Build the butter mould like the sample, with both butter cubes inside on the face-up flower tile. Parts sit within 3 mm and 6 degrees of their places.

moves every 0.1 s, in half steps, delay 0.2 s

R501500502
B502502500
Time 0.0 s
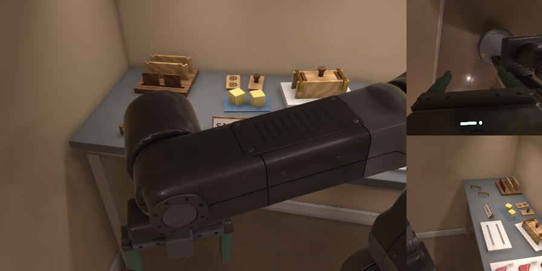C539 R487610315500600500598500519110e577528320

B506506500
B513511500
B520517500
B526523500
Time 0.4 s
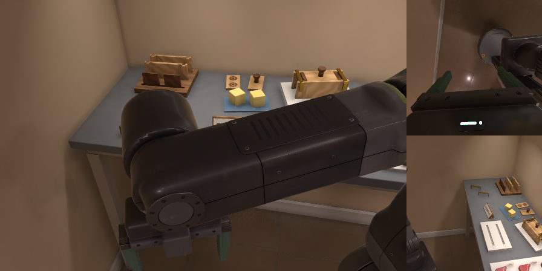C539 R485610317500600500598500519110e574528322

B531528500
R498500501 B536532500
B541536500
B545540500
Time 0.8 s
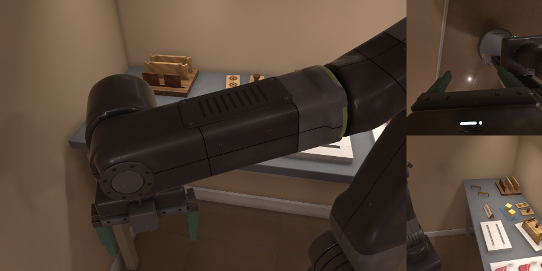C539 R471610328500600500598500519110e561528332

B548543500
B551545500
B553546499
B554547499
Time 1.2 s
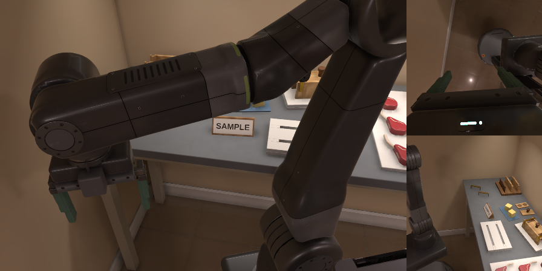C539 R450610344500600500598500520110e539528349

B554548500
B553547500
B552546500
B550544500
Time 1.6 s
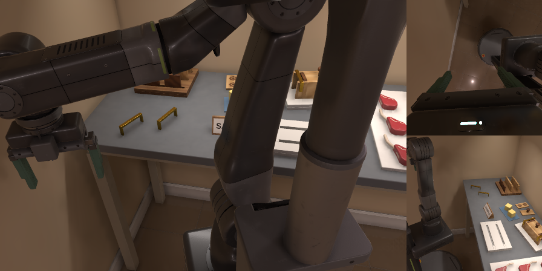C539 R425610363500600500598500519110e515528367

B547541500
B543538500
B539534500
B534530500
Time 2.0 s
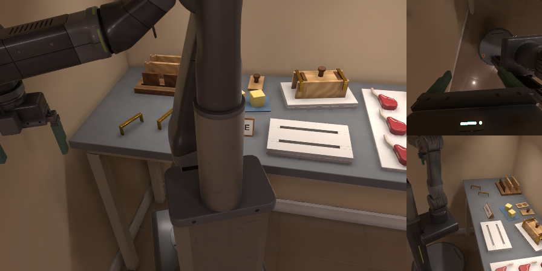C539 R404610380500600500598500519110e493528384

B528525500
B522520500
B516515500
B510509500
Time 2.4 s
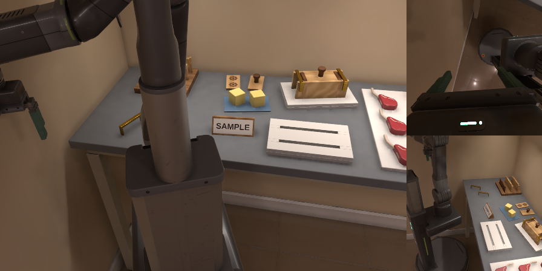C539 R390610390500600500598500519110e480528394

hold
hold
hold
hold
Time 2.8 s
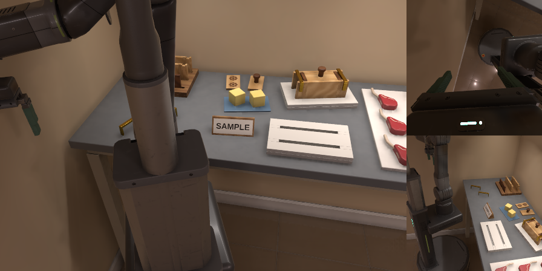C539 R388610392500600500598500519110e477528396

hold
hold
hold
R508502512500500500460
R515506526
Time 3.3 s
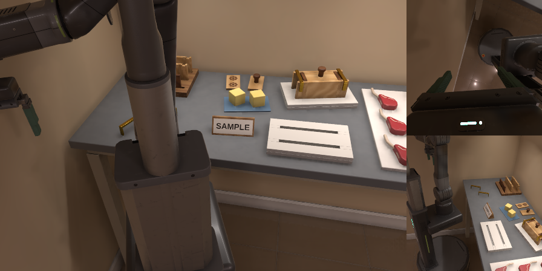C539 R388610392500600500598500519110e477528396

R527510549500502500500
R538512568
R549516585500502500500
R554520594500502500500
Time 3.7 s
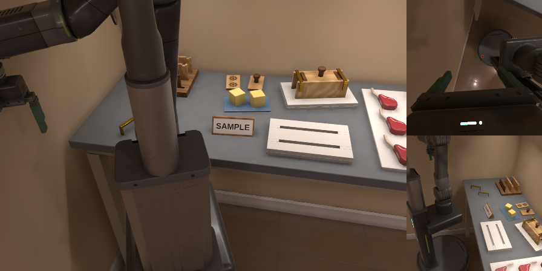C539 R392611399500600500598500519095e482528396

R557522597500504500500
R557522597503504501500
R559520597503504501500
R561520596502504499500
